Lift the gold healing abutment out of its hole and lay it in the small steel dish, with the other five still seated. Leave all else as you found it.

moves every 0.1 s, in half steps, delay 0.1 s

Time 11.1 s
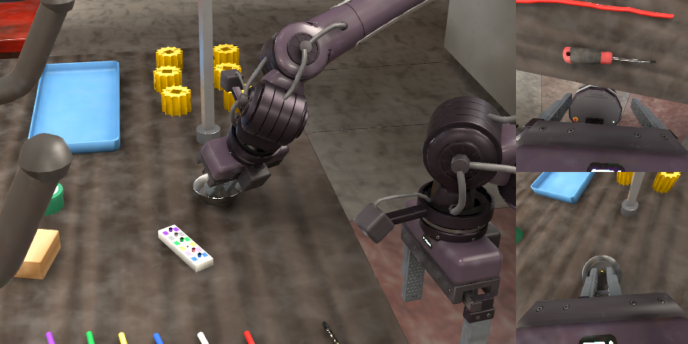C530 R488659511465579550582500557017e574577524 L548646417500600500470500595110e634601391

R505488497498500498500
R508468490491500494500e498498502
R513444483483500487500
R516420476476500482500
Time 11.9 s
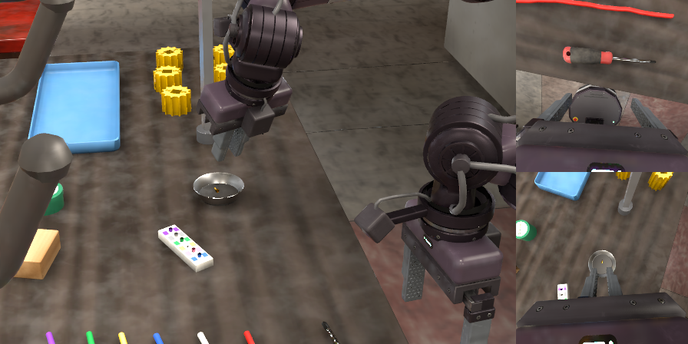C530 R491642506476591534582501557017e574580522 L548646417500600500470500595110e634601391

R501468484493498497500e501524455
R500466482491500498500e518546427
R512480498494502493500e525544432
R517498505e514520469
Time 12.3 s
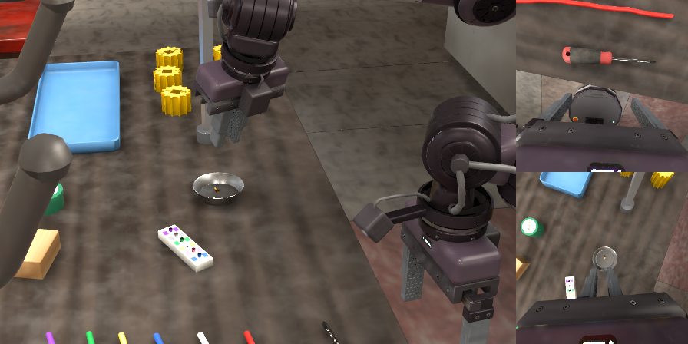C530 R490635503478594527582502557017e576586512 L548646418500600500470500595110e634602391

R509498502
hold
hold
hold
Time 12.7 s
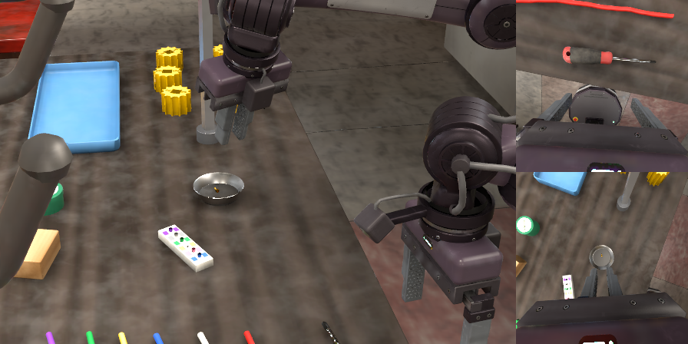C530 R492636504481595527582500557017e578589507 L548646418500600500470500595110e634602391

hold
hold
hold
hold
